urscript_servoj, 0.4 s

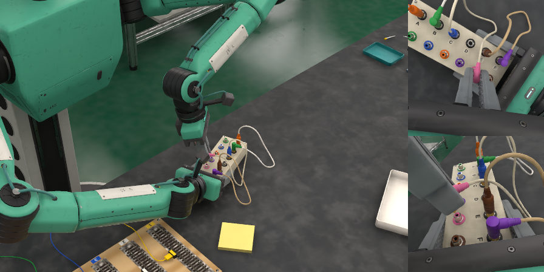R joints 78 23 -104 92 -22 32 -92, 510 127 21, -26 90 -35, 96 28 0, 70. L joints 108 28 -113 121 85 -79 128, 496 106 80, 21 15 -97, 59 -81 0, 9. Torso joints 541. Camera 1299 -753 1103, -53 56 -63, 73 68 0
servoj([1.3597, 0.4000, -1.8215, 1.6048, -0.3865, 0.5543, -1.6055]) # right
rq_move(93) # right
servoj([1.8901, 0.4909, -1.9700, 2.1037, 1.4754, -1.3739, 2.2264]) # left
rq_move(233) # left
set_torso([0.541])

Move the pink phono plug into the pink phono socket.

servoj([1.3472, 0.4028, -1.8167, 1.6024, -0.3857, 0.5551, -1.6147]) # right
rq_move(116) # right
servoj([1.8856, 0.4903, -1.9726, 2.1033, 1.4701, -1.3719, 2.2283]) # left
rq_move(254) # left
